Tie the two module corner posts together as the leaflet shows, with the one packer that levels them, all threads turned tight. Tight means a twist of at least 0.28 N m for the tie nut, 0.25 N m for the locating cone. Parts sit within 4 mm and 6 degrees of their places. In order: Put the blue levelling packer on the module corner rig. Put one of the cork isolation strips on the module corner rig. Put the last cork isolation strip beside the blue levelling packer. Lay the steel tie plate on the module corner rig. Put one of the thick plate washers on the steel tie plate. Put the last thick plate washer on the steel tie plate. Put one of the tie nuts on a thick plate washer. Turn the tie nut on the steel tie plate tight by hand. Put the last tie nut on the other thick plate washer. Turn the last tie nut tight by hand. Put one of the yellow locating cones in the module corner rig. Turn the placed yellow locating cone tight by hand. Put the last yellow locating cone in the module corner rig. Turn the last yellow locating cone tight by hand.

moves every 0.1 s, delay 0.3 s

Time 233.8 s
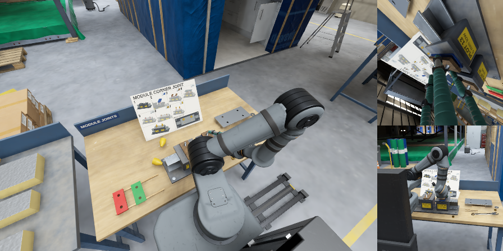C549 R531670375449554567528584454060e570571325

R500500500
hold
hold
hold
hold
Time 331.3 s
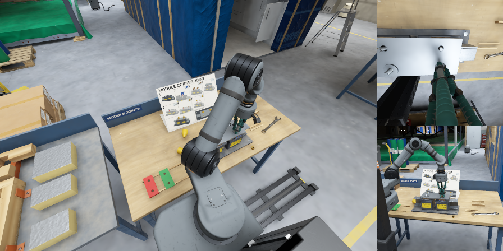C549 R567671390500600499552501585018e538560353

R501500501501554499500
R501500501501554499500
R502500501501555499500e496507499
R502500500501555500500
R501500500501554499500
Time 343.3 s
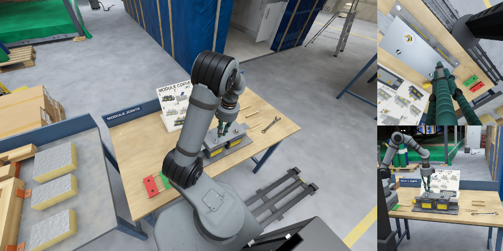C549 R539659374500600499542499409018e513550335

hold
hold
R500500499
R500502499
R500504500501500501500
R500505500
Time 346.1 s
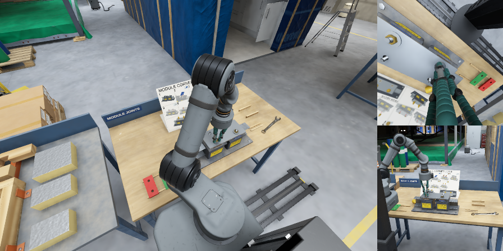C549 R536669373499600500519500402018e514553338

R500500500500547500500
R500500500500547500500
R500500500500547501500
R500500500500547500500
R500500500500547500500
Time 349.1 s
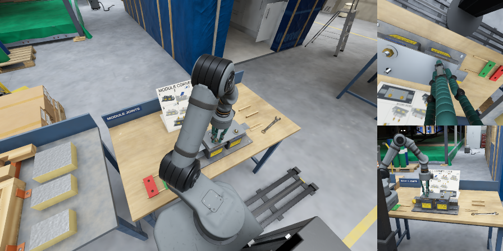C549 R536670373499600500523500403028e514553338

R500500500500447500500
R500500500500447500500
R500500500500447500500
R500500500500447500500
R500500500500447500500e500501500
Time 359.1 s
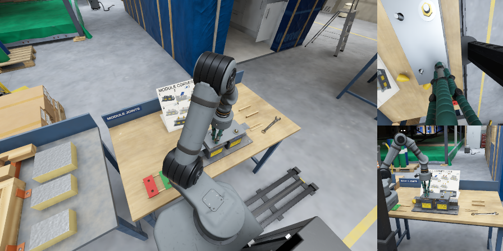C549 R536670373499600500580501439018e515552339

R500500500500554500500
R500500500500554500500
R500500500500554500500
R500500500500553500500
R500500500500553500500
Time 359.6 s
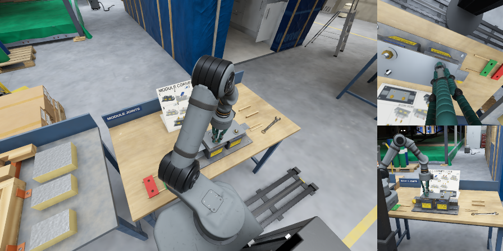C549 R536670373499600500489500401018e514554338

R500500500500554501500
R500500500500554501500
R500500500500554500500
R500500500500554500500
R500500500500550501500
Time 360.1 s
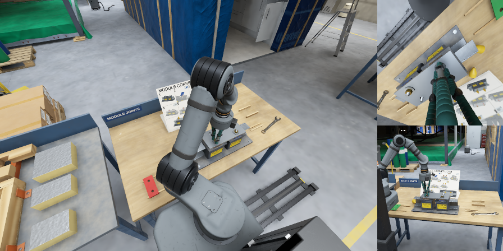C549 R536671373499600500406499467018e513555337

R500500500500531500500
R500500500500511500500
hold
hold
R500500500500477500510
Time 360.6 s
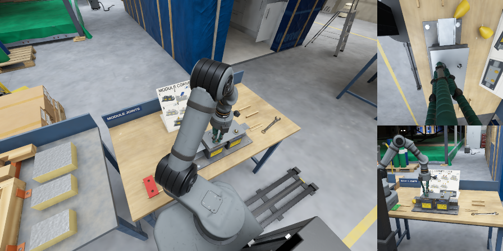C549 R536671373500600500410500543018e513555337

R500500500500454500509
R500500500500446500500
R500500500500446500500
R500500500500446500500e500502500
R500500500500446500500
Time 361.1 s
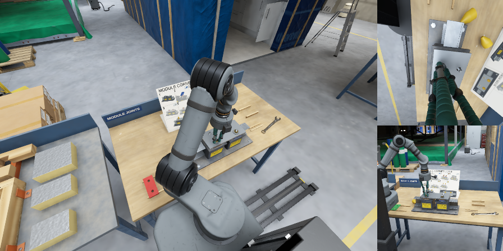C549 R536671373499600500401499512022e513555337

R500500499500446500500
R500500500501446500500
R500500501501446500500
R500500500500446500500
R500500500500446499500
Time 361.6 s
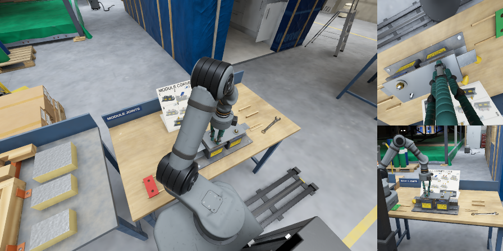C549 R536671373499600500447499415027e514555338

R500500500500446500500
R500500500500446500500
R500500500500446500500
R500500500500446500500
R500500500500446500500
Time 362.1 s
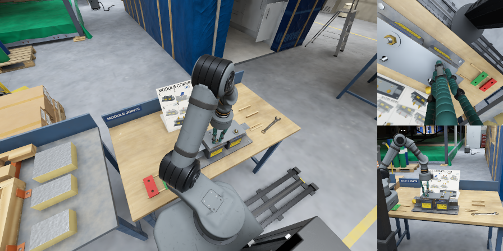C549 R536670373499600500546500411027e515553339

R500500500500446500500
R500500500500447500500
R500500500500447500500
R500500500500446500500
R501500500500446500500
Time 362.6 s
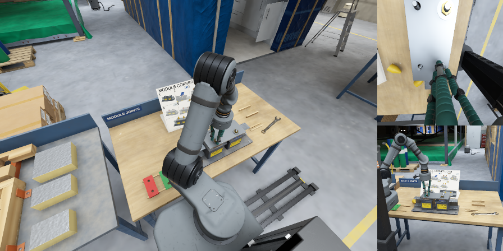C549 R536670373499600500599501483027e515552339

R500501500500446500500e500500500
R500501500500446500500
R499500499500446500500
R500500500500446500500
R501500500500446500500
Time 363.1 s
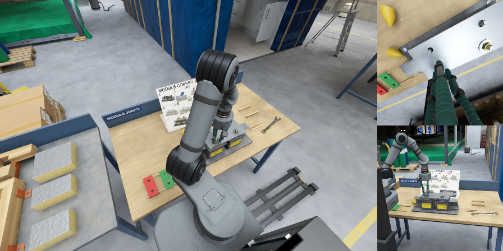C549 R536671373499600500565501576027e516552340

R500500500501446500500
R500500500501450500500
R500500500500469499500
hold
R500500500500499500500
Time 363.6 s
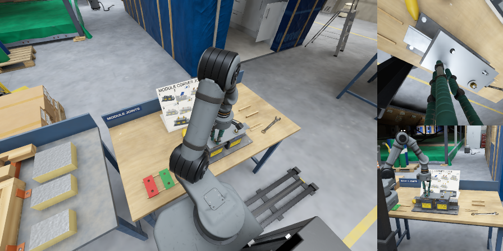C549 R536670373499600500469500595027e518550341

hold
hold
R500500500500523500483
R500500500500546500500
R499500500500554501500
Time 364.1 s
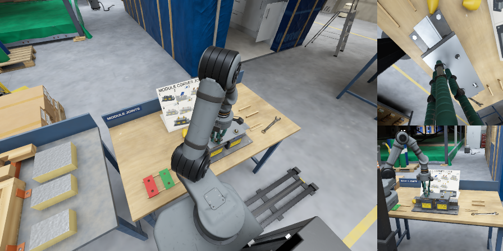C549 R536670373500600500444500583027e518550341

R500500500500554501500
R500500500500554500500
R500500500499554500500
R500500500500554501500
R500500500500554501500
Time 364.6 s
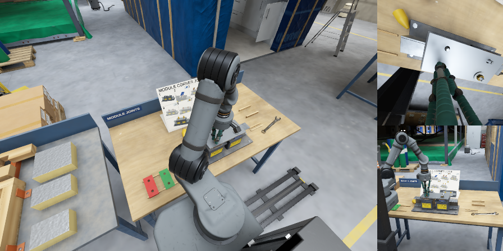C549 R536671373499600500526500597018e517551340

R500500500500554501500
R500500500500554500500
R500500500500554500500
R500500500500553501500e497504496
R500500500500554501500
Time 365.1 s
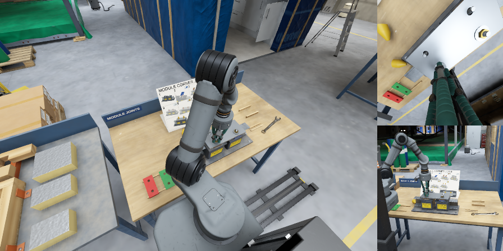C549 R536671373499600499593501537018e516552340

R500500500500554500500
R500500500500554500500
R500499500500554500500
R500499500500554500500
R500499500500554500500
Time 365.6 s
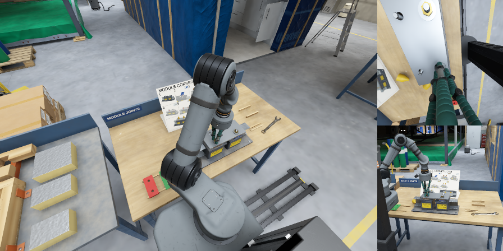C549 R536671373499600499580501440018e515554339

R500499500500554500500
R500499500500554500500
R500499500500554500500
R500499500500554500500
R500499500500554501500
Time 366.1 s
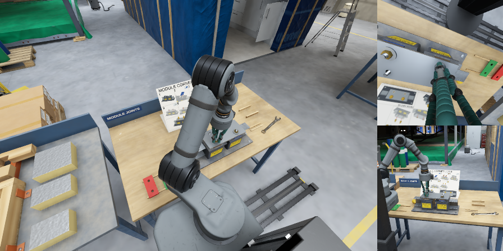C549 R536671373499600500479500402018e514554338

R500499500500554501500
R500499500500554500500
R500499500500554500500
R500499500500554500500
R500499500500550501500
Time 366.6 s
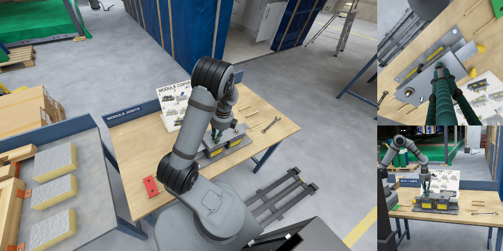C549 R536671373499600500409499458018e514555337

R500499500500531501500
hold
R500499500500502500500
hold
hold
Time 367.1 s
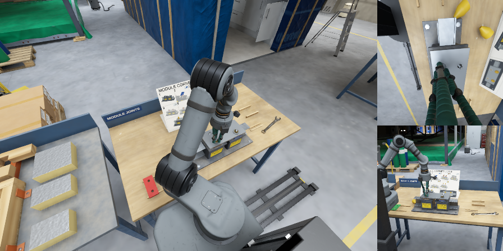C549 R536671373500600500410500544018e513556337

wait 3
R500498500
hold
hold
R500498500500477500510
R500498500500454500509
R500499500500446500500
R500501500500445500500e501501501
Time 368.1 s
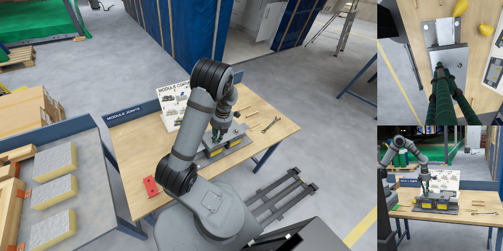C549 R536671373500600500405500532019e513555337

R500500500500446500500
R500500499500446500500
R500500499500446499500
R500500500500446499500
R500500500500446500500
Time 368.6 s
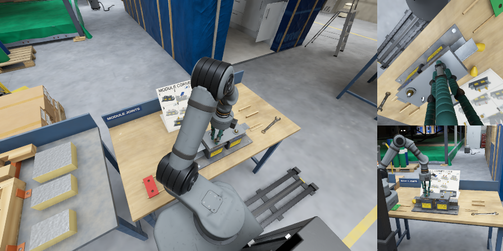C549 R536671373499600500418499443027e514555338

R500500500500446500500
R500500500500446500500
R500500500500446500500
R500500500500446500500
R500500500500446500500
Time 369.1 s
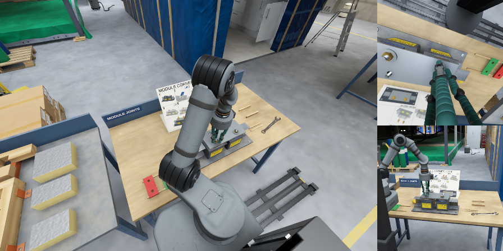C549 R536671373500600500506500400027e514554338

R500500500500446500500e501501501
R500500500500446500500
R500500500500446500500
R500500500500446500500
R500501500500446500500
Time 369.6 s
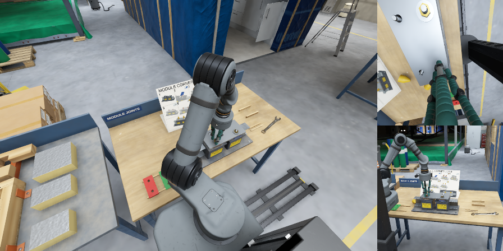C549 R536670373499600500593501463027e515553339

R500500500500446500500
R500500500500446500500
R500500500500446500500
R500500500500446500500
R500500500500446500500
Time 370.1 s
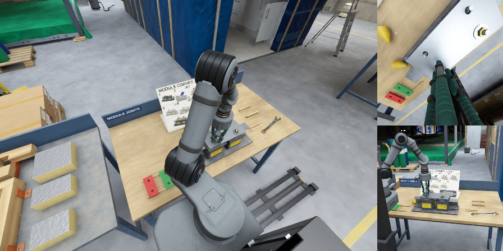C549 R536670373499600500585501553027e516552340

R500500500500446499500
R500500500501446499500e499500499
R500500500500446500500
R500500499500450500500
R501500500500469500500
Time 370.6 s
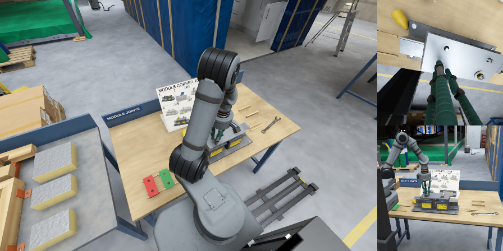C549 R536670373500600500498500600027e517551341

hold
R499500500500499500500
hold
R500500500
hold
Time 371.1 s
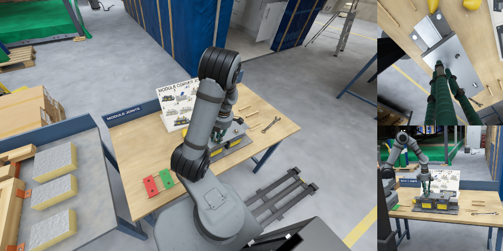C549 R536670373499600500443500582027e518550341

hold
R501501500
hold
hold
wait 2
R500500500500523500483
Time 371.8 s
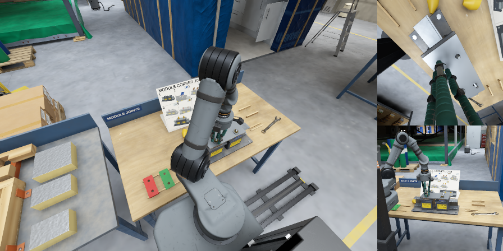C549 R536671373499600500443500582027e518550341

R500500500500546500500
R499500500500553500500
R500500500500554500500
R501500500500554501500
R501500500500554501500
R501500500500554500500
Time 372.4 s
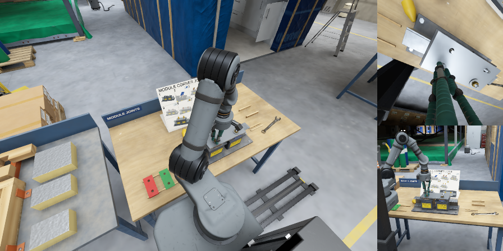C549 R536671373500600500494500600019e517551341

R501500500499554500500
R501500500499554500500
R501499500500555500500
R501499500500555500500
R501499500500554500500
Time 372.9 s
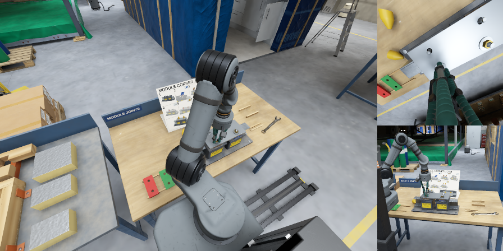C549 R536671373499600499583501556018e517552340

R501499500500554500500
R501499500500554500500
R501499500500554500500
R501499500500554500500
R501499500500554500500
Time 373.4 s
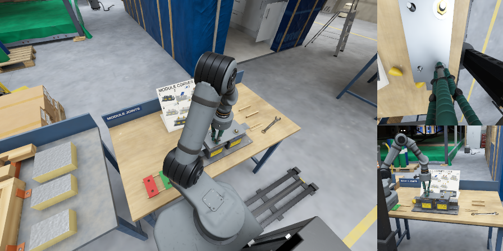C549 R536671373499600500591501458018e516553340

R501499500500554501500e497503495
R501499500500554501500
R501499500500554500500
R501499500500554500500
R501499500500554500500
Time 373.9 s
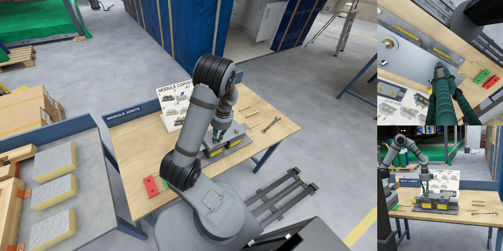C549 R536671373499600500510500401018e515554338

R501499500500554500500
R501499500500554500500
R501499500499554500500
R501499500499554501500
R501499500500554501500
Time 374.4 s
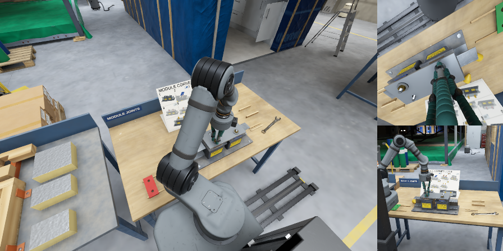C549 R536671373499600500414500449018e514555337

R501499500500551500500
R501499500500532500500
hold
hold
hold
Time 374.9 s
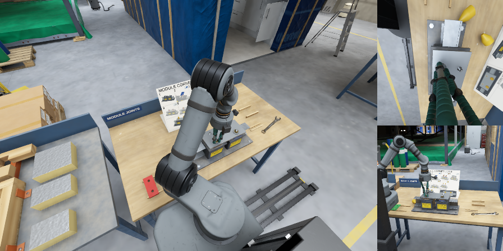C549 R536671373499600500409499542018e514556337

R501499500500477500510
R501499500500454500509
R501499500501445500500
R500500500501445500500
R499500500500446499500
